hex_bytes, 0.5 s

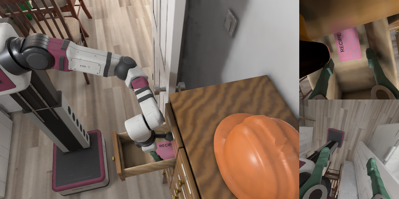R -824 482 230, 0 100 0, -98 0 -21, 100. L 0 810 314, 27 96 5, 19 0 -98, 87. Camera 1863, -3 83 55, 100 3 0

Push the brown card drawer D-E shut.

80080080080080080000058386C3F16E26F49B2A7E
